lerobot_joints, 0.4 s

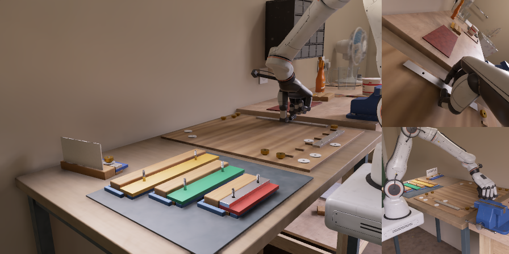R joints 25 16 111 -62 53 83, 540 -339 9, 0 1 -100, 0 -100 -1, 6, tips 24 46 154, 26 84 157, 9 62 98, -14 58 87, -30 57 79. Torso joints 435. Camera -38 858 317, 67 -71 -24, -73 -68 -4
{"j1.pos": 25.3, "j2.pos": 16.0, "j3.pos": 111.2, "j4.pos": -62.1, "j5.pos": 53.4, "j6.pos": 83.3, "grip.pos": 4, "thumb_x.pos": 24.5, "thumb_y.pos": 45.8, "thumb_z.pos": 154.4, "index_x.pos": 25.7, "index_y.pos": 84.2, "index_z.pos": 156.9, "middle_x.pos": 8.9, "middle_y.pos": 62.0, "middle_z.pos": 98.3, "ring_x.pos": -13.7, "ring_y.pos": 58.2, "ring_z.pos": 87.4, "little_x.pos": -30.3, "little_y.pos": 56.8, "little_z.pos": 79.1, "t1.pos": 434.8}

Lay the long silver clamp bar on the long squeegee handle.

{"j1.pos": 25.3, "j2.pos": 14.3, "j3.pos": 110.3, "j4.pos": -61.0, "j5.pos": 55.5, "j6.pos": 80.1, "grip.pos": 0, "thumb_x.pos": 25.4, "thumb_y.pos": 50.8, "thumb_z.pos": 152.5, "index_x.pos": 26.7, "index_y.pos": 79.1, "index_z.pos": 155.0, "middle_x.pos": 8.9, "middle_y.pos": 62.0, "middle_z.pos": 97.7, "ring_x.pos": -13.8, "ring_y.pos": 58.4, "ring_z.pos": 87.1, "little_x.pos": -29.9, "little_y.pos": 56.7, "little_z.pos": 79.3, "t1.pos": 434.9}
